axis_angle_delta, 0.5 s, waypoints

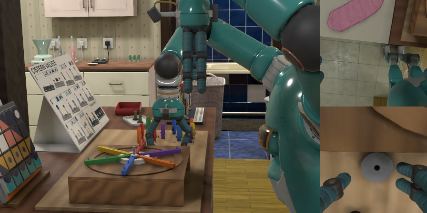R 413 -154 56, 1 -1 -100, 100 1 1, 58, tips 0 -39 146, 12 37 147, -12 37 147. L 344 296 324, 0 0 -100, 0 -100 0, 126, tips 0 75 145, 12 -74 147, -12 -74 147. Base. Camera 353 1223 466, 6 -98 -20, -100 -6 -2

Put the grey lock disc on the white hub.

right position: 0.4 0.1 -2.2; rotation: 0.01 0.10 -1.00 4.3; gripper: 5.9; thumb: 0.0 -0.1 0.0; index: 0.0 0.1 0.0; middle: 0.0 0.1 0.0
left position: 0.0 0.0 0.0
base: 0.0 0.0 0.0
